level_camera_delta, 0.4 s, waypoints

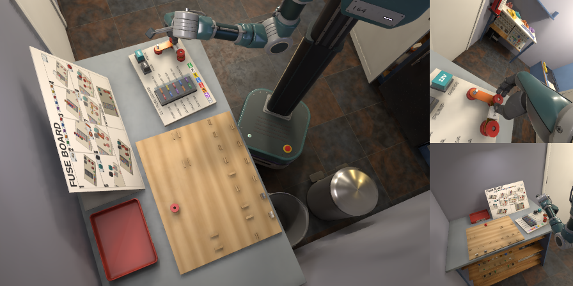R -65 981 707, 0 100 1, -32 -1 95, 20, tips 15 30 124, 23 65 125, 6 65 124, -10 43 56, -22 42 51. Base. Camera 1045, 8 95 31, 100 -8 0

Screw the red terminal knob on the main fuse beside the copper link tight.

R501501499501507499486t503512497i499494498m500496499r500499500l500500500 B500500500
